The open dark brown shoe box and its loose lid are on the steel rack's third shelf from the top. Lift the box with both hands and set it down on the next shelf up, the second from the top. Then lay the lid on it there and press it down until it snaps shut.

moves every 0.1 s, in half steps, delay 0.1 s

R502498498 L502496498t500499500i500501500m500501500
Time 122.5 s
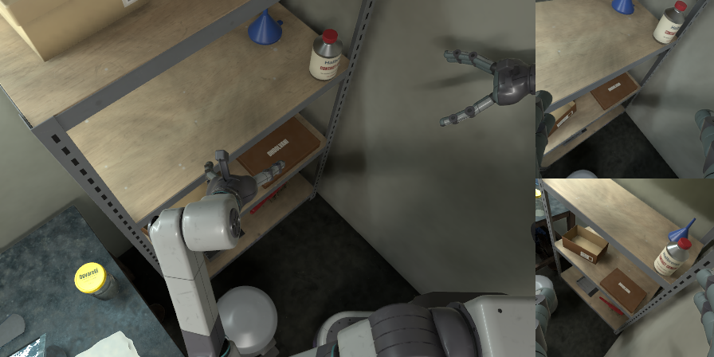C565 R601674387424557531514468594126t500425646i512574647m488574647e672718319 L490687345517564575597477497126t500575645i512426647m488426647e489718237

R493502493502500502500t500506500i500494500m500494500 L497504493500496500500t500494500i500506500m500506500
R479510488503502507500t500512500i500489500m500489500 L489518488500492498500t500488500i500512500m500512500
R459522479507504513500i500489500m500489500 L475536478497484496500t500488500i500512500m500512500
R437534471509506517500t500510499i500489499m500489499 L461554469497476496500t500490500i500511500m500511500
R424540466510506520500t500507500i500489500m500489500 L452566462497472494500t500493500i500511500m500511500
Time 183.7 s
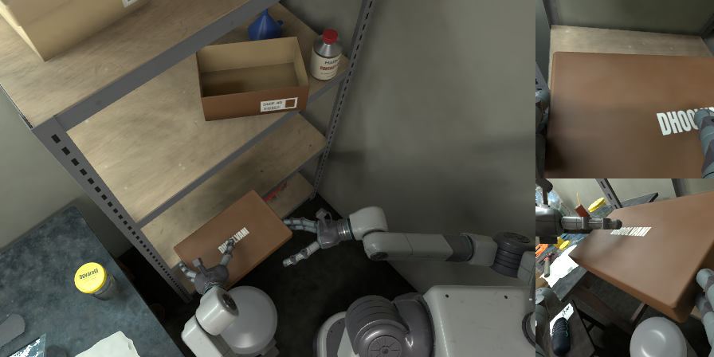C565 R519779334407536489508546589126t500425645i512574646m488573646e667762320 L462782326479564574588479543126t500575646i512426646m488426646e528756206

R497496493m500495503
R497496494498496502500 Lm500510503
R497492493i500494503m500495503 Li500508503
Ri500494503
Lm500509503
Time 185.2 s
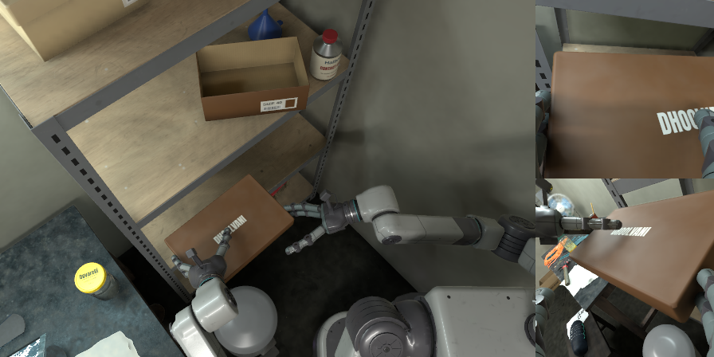C565 R518746335408536485504547588126t500425645i512574647m488574647e664751329 L461749323475565572586480547126t500575646i512426647m488426647e517746203

R494378491500492502500e474442534 L506380491m500508503
R494378491498490502500e471440528 L507380493502498500500e443478523
R494384491498490502500e470442522 L509384492502496500500i500507502e441494540
R495382493e467438519 L507382495502496500500e435482543
R495380497501492504500e467436519 L506380499
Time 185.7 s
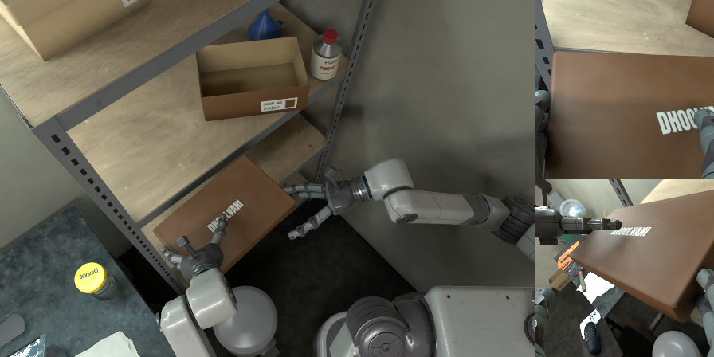C565 R517716335409537481500547588126t500425645i512574647m488574647e658735337 L461719321473564572584479550126t500575646i512426647m488426647e502740210

R497388505501494504500e483420526 L507390513
R501402524501500504500e493420526 L508400543502504500500e414456572
R506422544501506504500m500495502e497442515 L510420571502510502500e417460587
R507454558501510506500i500495502e499474506 L510448596503514504500
R508476562501512506500e503492504 L511472608503518504500
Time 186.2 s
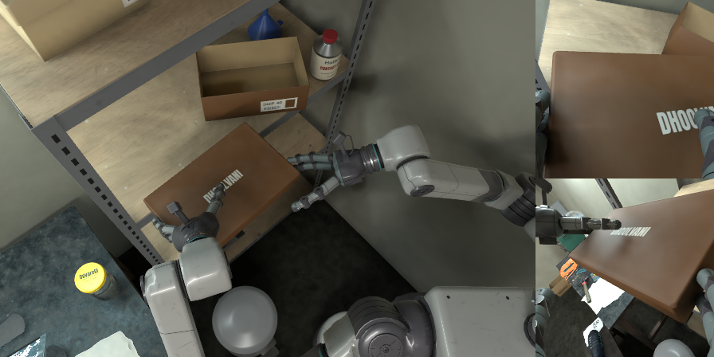C565 R518695345407535486504545589126t500425645i512574647m488574647e657720342 L461698334476563573587480546126t500575646i512426646m488426647e483728226

R509494566501514506500e506500501 L512486612503520504500
R508498564501514506500e504502501 L513492610503518504500
R508500564501514506500e502502500 L513492610505518503500
R509502566501516506500m500494502e500504500 L515494611505520503500i500508503m500509502
R507500568501516506500 L516492613503520504500
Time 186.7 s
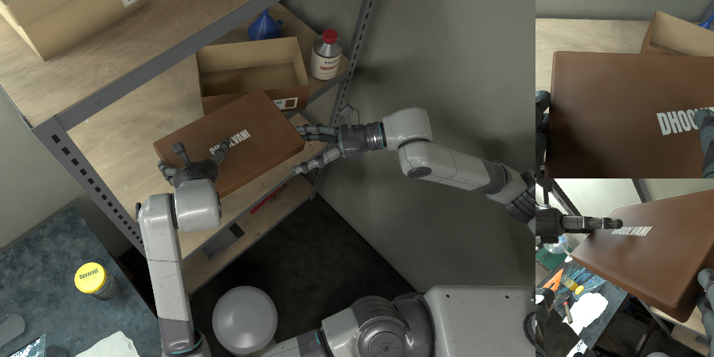C565 R521695365406533502517544588126t500425645i512574646m488574646e660720343 L463697364487562578594482530126t500575646i512426646m488426647e473717243

R509502568501516506500 L518496613502518502500m500509502e476464578
R509500568503514506500i500494503 L522494612504518501500e481460583
R509500566503514506500 L523492610505520503500
R511500567503516506500i500493503 L526492611503520504500m500509503
R511500565501516506500 L527492609503518504500
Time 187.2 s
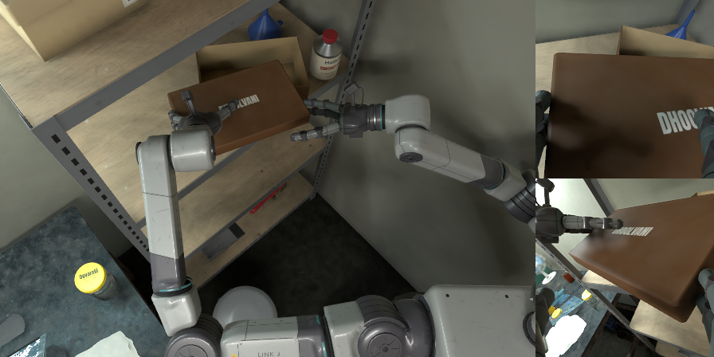C565 R524697385406530518530544585126t500425645i512575647m488574646e660721343 L467697393498561580598484514126t500575646i512426647m488426646e468705264

R511500565503514506500e491496498 L529492608505518503500
R511502567503514506500e489492498 L529494608504520501500
R511500569503516506500e487492498 L532492610504520501500m500509504
R508500564503514506500e483494497 L530492604503518504500
R507500556503512506500i500493502e481494496 L528494590503516504500e526454583
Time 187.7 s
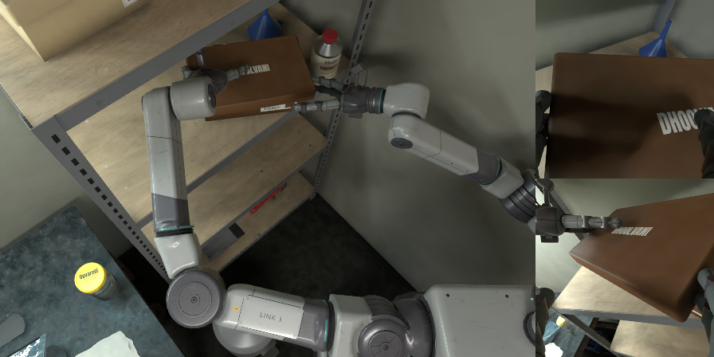C565 R528698404410527533542543580126t500425645i512574647m488574647e659720342 L472696422510559580599487498126t500575646i512427647m488426647e471692286

R505498546501510506500e481492496 L525492575504512501500i500507502e528458570
R501496528501506504500 L520490551504508501500
R501496514503502504500 L516494530502506500500m500508503
hold
hold
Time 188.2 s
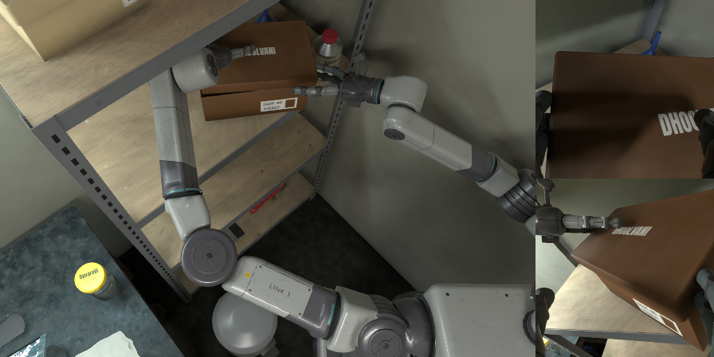C565 R529699413412525540547543577126t500425645i512573647m488573647e657720342 L475696435515558580599488491126t500575646i512427647m488427647e475685297

R497494494 Li500506502
hold
R497502494i500494501 L512500498502502502500i500505502m500508502
R498520492505496505500 L514512497505502503500
R497534493507496507500m500496502 L512520498505502505500e497506494
R492534500507498507500i500495502 L504520501505500503500e500502498
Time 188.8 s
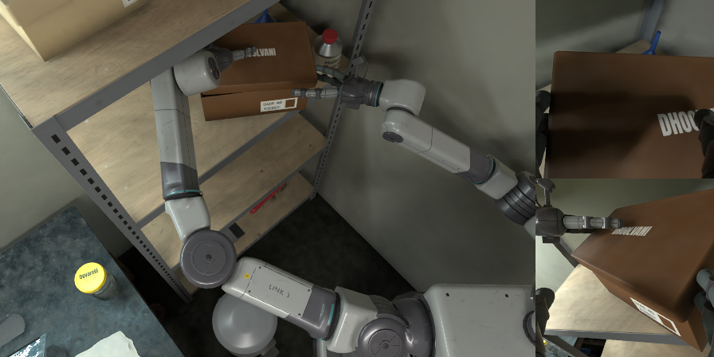C565 R529703413412523541547542578126t500425645i512573646m488573647e658724341 L475699435514557581599490490126t500575646i512426647m488426646e475687295

R484520503 L497512505504500501500m500508503
R482512503 L495508507
R484498503 L495500507
R486494501 L497500505500502498500
R486494501502496500500i500495503 L497500505
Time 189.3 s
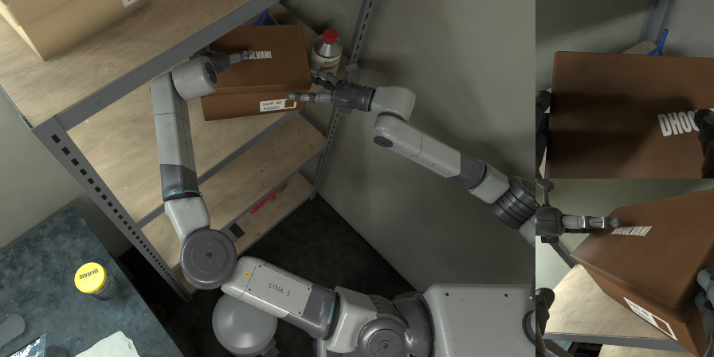C565 R526707415411521542546542578126t500425645i512574646m488574647e655724340 L472702437513555582599491490126t500575646i512426647m488426647e475687296

R484494501501496496500 L495502505501500496500
R482492501501496494500 L493506505500500492500e507496515
R482494500499496494500 L493510505498500490500m500507502e510492518
R484492499499496494500 L495510505498502492500
R485496499497498494500e475460499 L499514504497502493500i500505502
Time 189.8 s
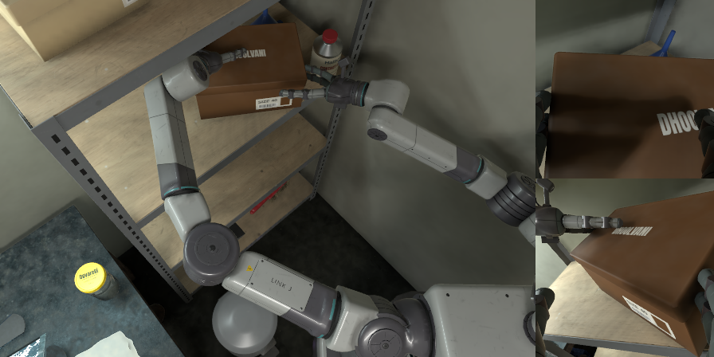C565 R522707417413527541548539578126t500425645i512575647m488574647e650717340 L468705439516555582598485490126t500575646i512426647m488426646e476686299

R488488500495498495500e477450498 L501510506495500493500
R494488501491496496500i500493502e477452496 L505506507491500494500m500508503
R496490501489496498500m500495502e476458494 L509508506487502494500
R498492500487496498500 L512508508485502497500
R498498498488496500500 L511512506487500496500i500507503e523484532
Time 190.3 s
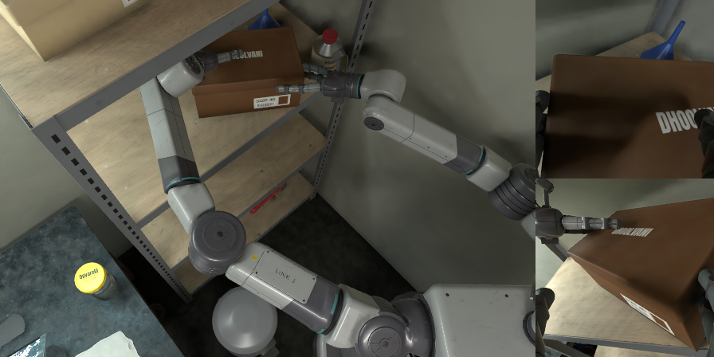C565 R521706420414534538551544574126t500425645i512575646m488574647e647707340 L467709441519562576598480492126t500575646i512425646m488425646e479685305

R497510494 L510518500m500510504
R496516491498496500500 L510518498498502498500
R496514491 Li500508503m500511504
Ri500493502m500495501 L510506500
Ri500493503 Lm500511504
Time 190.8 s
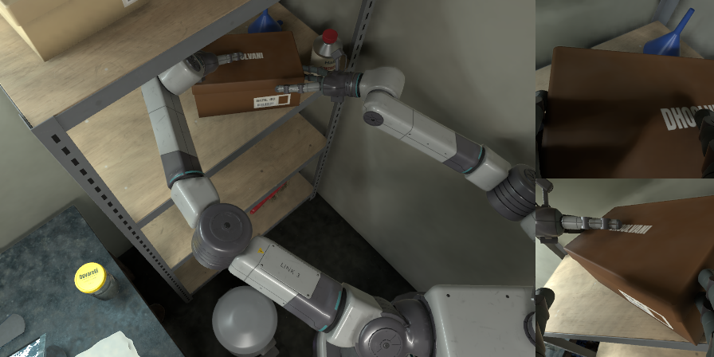C565 R521709420414536537551545573126t500425645i512574646m488574647e645707339 L466712441519564575598480493126t500575646i512426647m488425646e480684306

Li500507502
R496496489i500493503 L512500498
R495488487502496502500 L511492496503502495500
R495482487504496501500 L511484494505500495500
R495480485506496499500 L509482492507500493500m500511504
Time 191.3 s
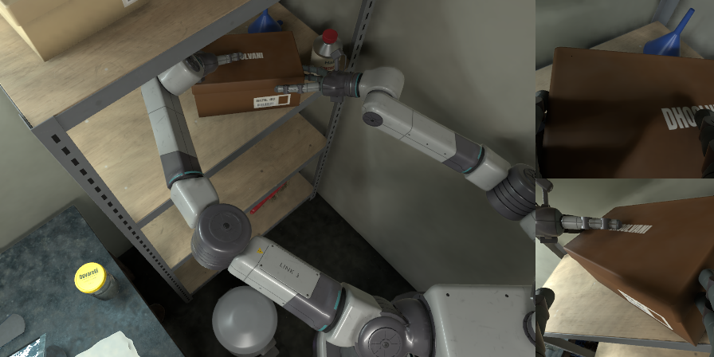C565 R520708420415536538551544574126t500425645i512575646m488574646e645707339 L466711441519563576598479493126t500575646i512427647m488426647e480684305

R495482483506494499500i500491503 L510484488507500495500
L510490488505500495500
R495494485504494501500m500495502 L510496490503498495500
R495500485506494499500 L509502492506500497500
R495506485506494499500 L509506494507502497500
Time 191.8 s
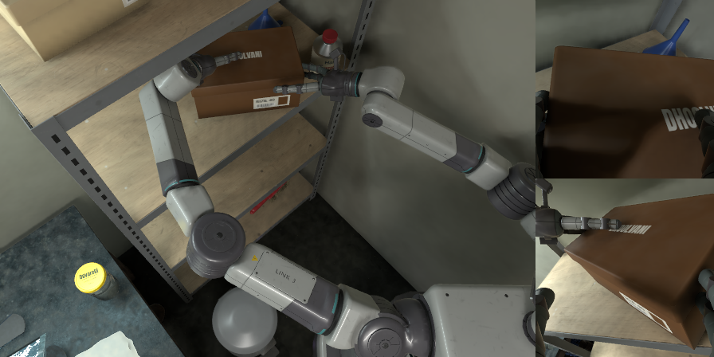C565 R520707419415537539552539576126t500425645i512575646m488574646e646706339 L465711439520558579597477493126t500575646i512427647m488426647e477686301

R493510487504496501500 L507510497i500505501m500511503
R494514491e487498496 L510512500
R493514495502496502500i500491503m500495502 L511512504m500510503
R495510497m500495503 L511510506e509496515
R495506493500496502500i500491504 Li500505502
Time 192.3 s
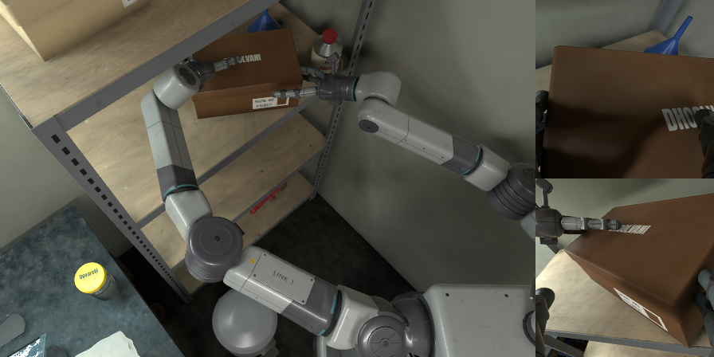C565 R519711419416537540552537577126t500425645i512574646m488574646e645707339 L464715440521557580597476492126t500575646i512427646m488426646e477687301

L512496500
Ri500490504
L512494498
hold
R504494491 L507494497m500511504
R515490491 L501494496
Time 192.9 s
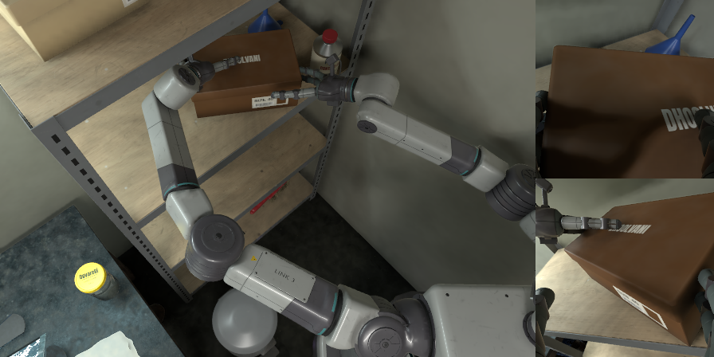C565 R519711420416537540552537577126t500425645i512574647m488574647e645707339 L464715441521557580597476492126t500575646i512426646m488426646e477687302

R523488493 L495494495
R530490496i500493502m500498500 L489494494i500503502
R526492499i500497500m500502498 L491494494i500497499m500505501e506498509
Ri500504498m500504498 L495494495i500496499m500497499e506496511
Ri500508497 Li500496498m500492497e506498511
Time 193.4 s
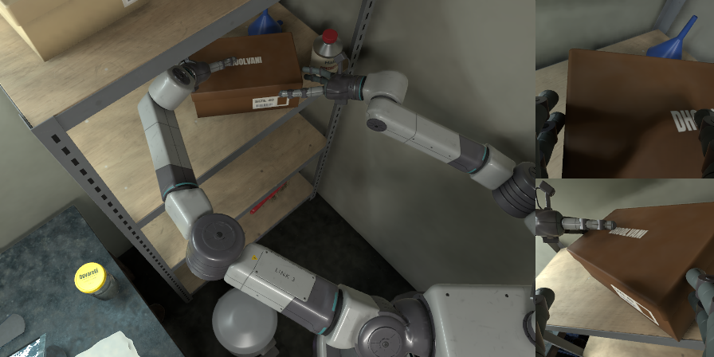C565 R524710420415536538551538577125t500425645i512565650m488570648e651709341 L462715440521557580597475492125t500575646i512430648m488436650e478686302

Ri500508497m500503499 Lm500491497
hold
Ri500503499 Lm500496499
R505496495
L505496495
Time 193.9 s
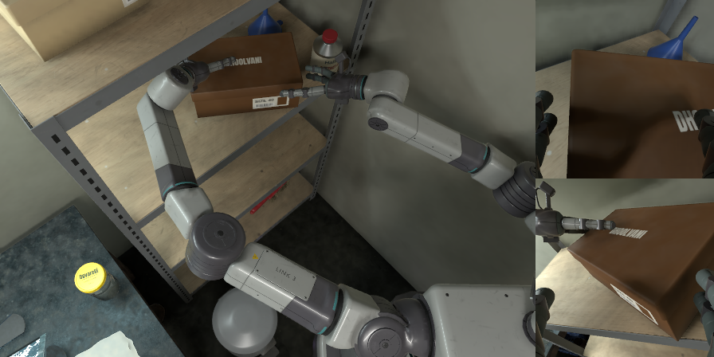C565 R524709420415536538551538578126t500425645i512574646m488574647e651709341 L461715440521557580597475492126t500575646i512427646m488426647e478686302

R505496493 L505496493
hold
hold
hold
L504498497
L506504497
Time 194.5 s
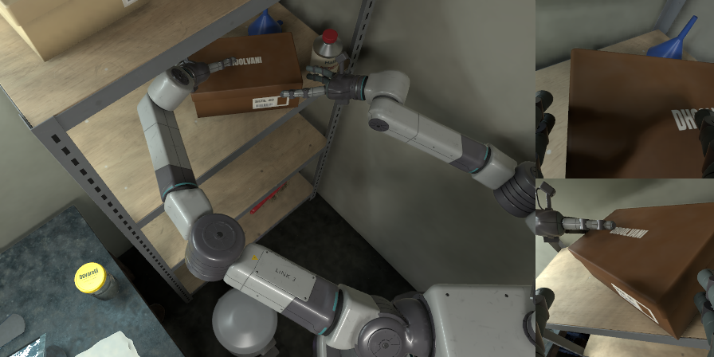C565 R524709419415536538551538578126t500425645i512574646m488574647e651709342 L462715440521557580597475492126t500575646i512427646m488426647e477686302

L503508495
L503510495
L503510495
L504510497
L504512497
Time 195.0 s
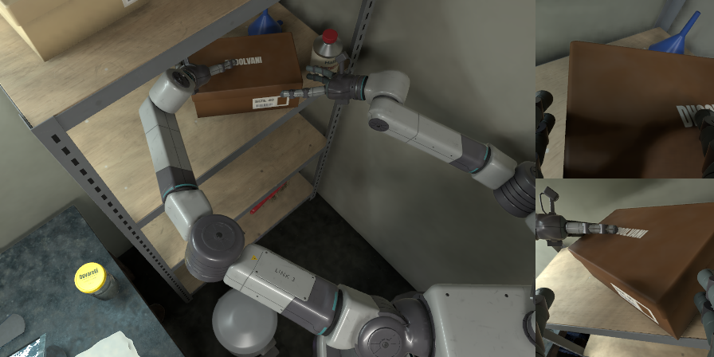C565 R524709419415536538551538578126t500425645i512574646m488574647e651709342 L462718440522556580596475492126t500576645i512427646m488426647e477687301

L504516497
L504520497t500498500
L504524497
L504524497t500496501
Lt500494503
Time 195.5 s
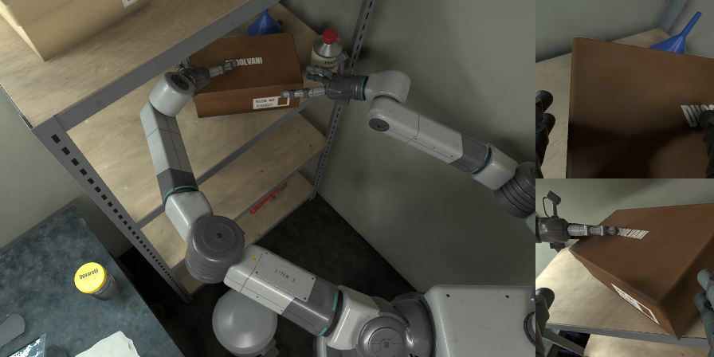C565 R524709419415536538551538578126t500425645i512574646m488574647e651709342 L462720440523555580596472492126t500579643i512427646m488426647e477688302

Lt500493503
Lt500491504
Lt500490504
R503490495 L505508495t500490505
R506476491e505486503 L504490497t500489505
R509456484e509478504 L499462496t500489505e508476509
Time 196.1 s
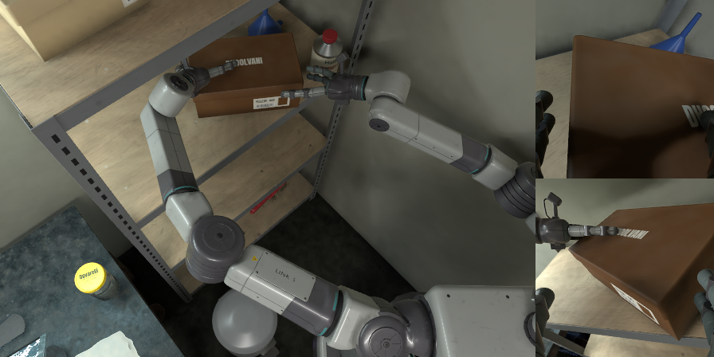C565 R524708419415536538551538578126t500425645i512574646m488574647e652708342 L462719440523555580596471492126t500577644i512427646m488426647e477688302

R512436477e509472504 L495428495e512466512
R513418471e507466503 L503410475t500496501e502466489
R515418471e502464502 L519430441t500504498
R512428475e498466500 L531454417t500507497
R506448480 L539470405
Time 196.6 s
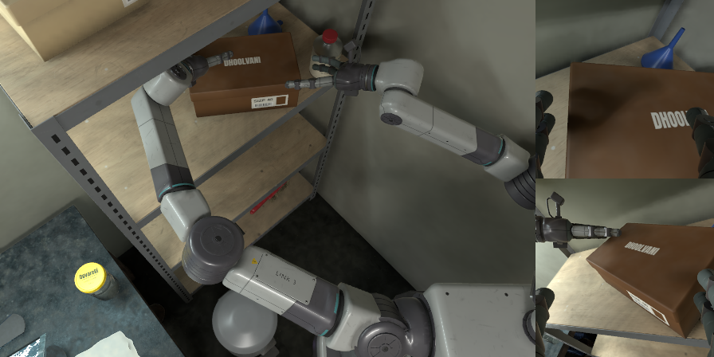C565 R527691414415536538551538578126t500425645i512574646m488574647e656700344 L463704432521556580597475492126t500570647i512426646m488426647e474683291

R504468489 L544480402500502500500
R505484495 L547482405
L547484405
L547482407
L539484419
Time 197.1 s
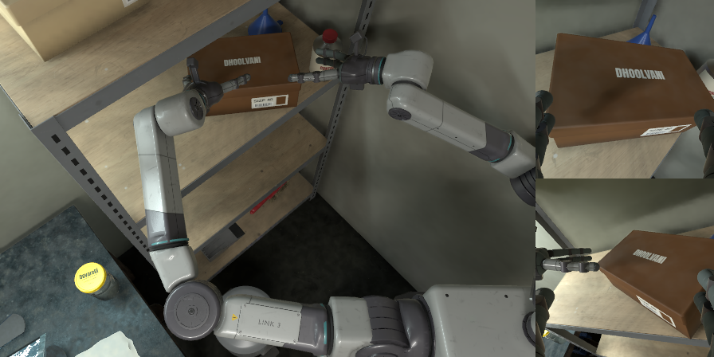C565 R527686412415536538551538578126t500425645i512574646m488574647e656698344 L474699408521556580597476491126t500575646i512426646m488426647e469706273

L528486435e504552477
L517492460
L509496482
hold
hold
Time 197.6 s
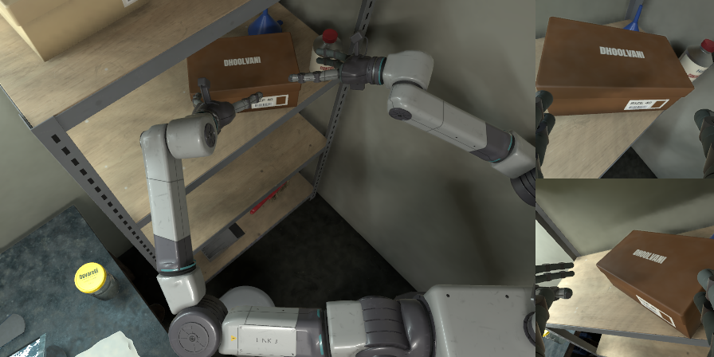C565 R527686412415536538551538578126t500425645i512574646m488574647e656698344 L479697397522556580596475491126t500575646i512426646m488426647e469714270

hold
R504496497
hold
hold
L502496498
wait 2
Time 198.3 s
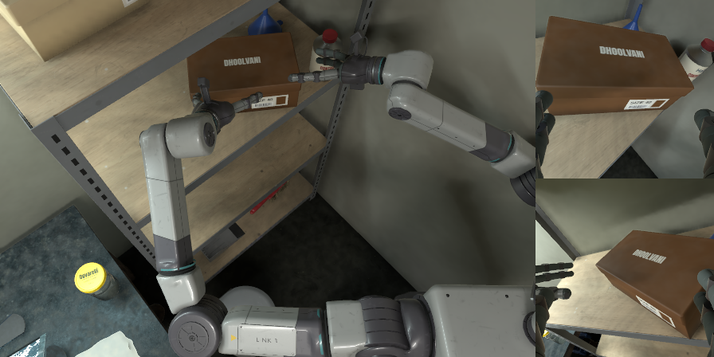C565 R527686412415536538551538578126t500425645i512574646m488574647e656698344 L479697397522556580596475491126t500575646i512426646m488426647e469713270

hold
hold
hold
hold
hold
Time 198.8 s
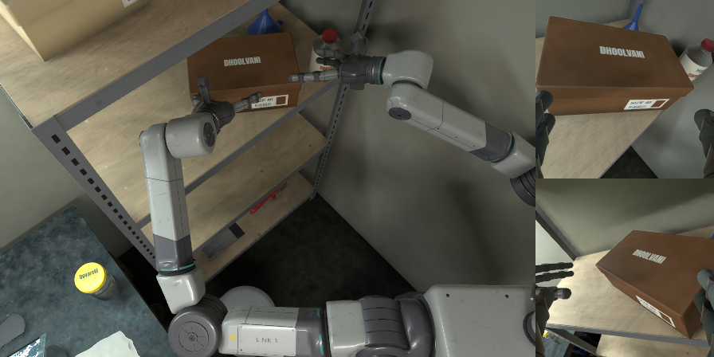C565 R527686412415536538551538578126t500425645i512574646m488574647e656698344 L479697397522556580596475491126t500575646i512426646m488426647e469713270

hold
hold
hold
hold
hold
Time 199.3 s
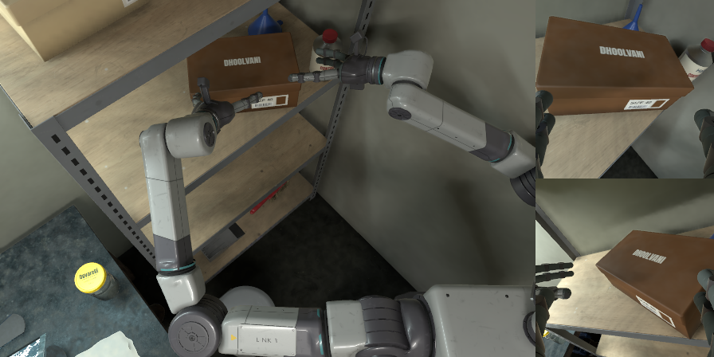C565 R527686412415536538551538578126t500425645i512574646m488574647e656698344 L479697397522556580596475491126t500575646i512426646m488426647e469713270

done
